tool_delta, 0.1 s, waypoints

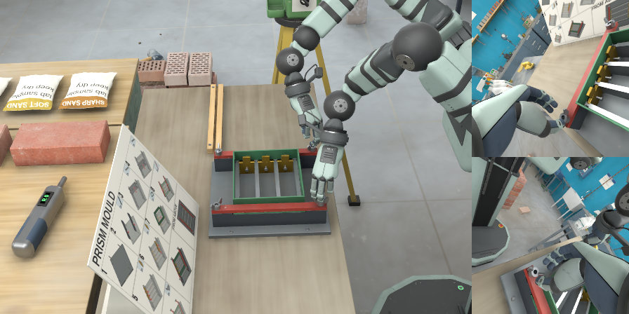R 147 956 1261, 0 100 0, 40 0 -92, 22, tips 13 22 105, 20 56 105, 6 56 106, -8 33 56. L 148 958 1056, -1 100 2, 32 -1 95, 22, tips 13 -22 105, 20 -57 105, 5 -57 105, -8 -33 55. Base. Camera 1065, -3 63 78, 100 5 0

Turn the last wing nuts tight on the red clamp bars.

R503499499500500500499t500500500i500500500m500500500r500500500 L498501500500500499499t500499500i501500500m500500500r500500500 B500500500
